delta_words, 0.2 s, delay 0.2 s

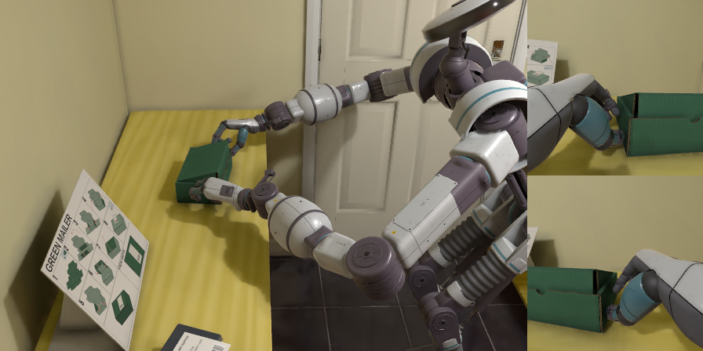R -163 1052 1871, -49 67 -55, -86 -48 17, 15, tips 20 33 153, 23 83 155, 9 54 93. L -189 1055 1595, -43 65 63, 87 48 10, 30, tips 21 -32 153, 30 -83 154, 6 -83 155. Base. Camera 1902, -1 52 85, 100 1 0

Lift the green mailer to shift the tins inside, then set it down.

R down 1 near 5 tipnear 1 tipleft 1 open 1t511500500i499500500m500500500 L right 3 down 2 away 5 tipaway 1 tipleft 1 open 3t509504501i500500500 B500500500
